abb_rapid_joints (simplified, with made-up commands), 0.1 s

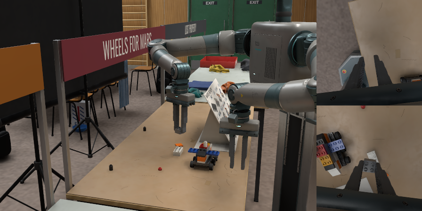R joints 84 36 -101 127 -103 82 -112, 455 -135 126, 0 -1 -100, 42 -91 1, 30. L joints 79 54 -103 138 69 -81 -43, 393 239 102, -1 0 -100, 77 -63 0, 26. Torso joints 732. Base. Camera 1033 1216 623, -32 -91 -26, -94 34 -1
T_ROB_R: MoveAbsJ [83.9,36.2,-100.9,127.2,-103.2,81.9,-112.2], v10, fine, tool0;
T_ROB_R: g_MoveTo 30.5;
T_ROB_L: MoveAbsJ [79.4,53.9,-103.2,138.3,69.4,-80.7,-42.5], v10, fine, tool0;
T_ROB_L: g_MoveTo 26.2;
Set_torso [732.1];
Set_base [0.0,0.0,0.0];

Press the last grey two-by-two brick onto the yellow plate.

T_ROB_R: MoveAbsJ [85.3,26.8,-99.7,129.2,-101.0,83.6,-116.7], v400, fine, tool0;
T_ROB_R: g_MoveTo 20.7;
T_ROB_L: MoveAbsJ [79.4,53.9,-103.2,138.3,69.4,-80.6,-42.5], v10, fine, tool0;
